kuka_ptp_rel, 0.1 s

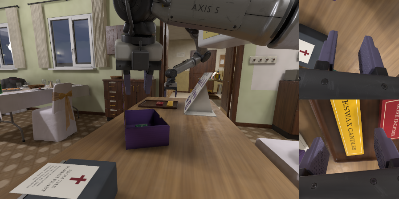R joints -67 36 25 125 42 -66 -56, 68 -467 85, 0 1 -100, 86 -51 0, 71. L joints 41 35 -43 95 69 -94 -58, 522 190 229, -6 -34 -94, -99 17 0, 35. Torso joints 458. Base. Camera 614 524 262, -34 -92 -18, -94 35 0

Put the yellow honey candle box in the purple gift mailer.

R: PTP_REL {A1 -0.15, A2 -0.06, A3 0.07, A4 -0.06, A5 0.05, A6 0.13, A7 -0.13}
L: PTP_REL {A1 -0.04, A2 0.03, A3 0.01, A4 0.08, A5 0.01, A6 -0.01, A7 0.05}
